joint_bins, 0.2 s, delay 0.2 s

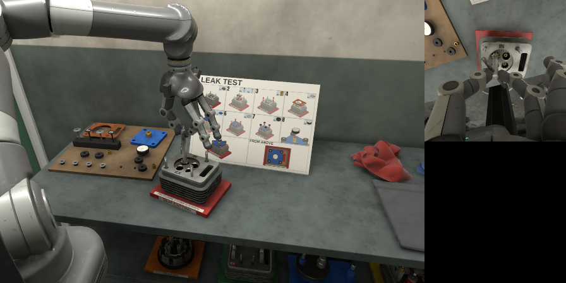R joints -34 51 -93 107 22 98 17, 486 -227 207, -1 0 -100, -48 -88 0, 5, tips 0 -16 174, 30 95 177, 0 13 176, -30 99 175. Torso joints 709. Base. Camera -267 -322 622, 86 1 -52, 1 -100 0

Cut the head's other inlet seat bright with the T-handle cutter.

132 102 150 128 110 106 66 0 128 128 128 128 128 128 128 128 128 128 128 128 128 128 128 128
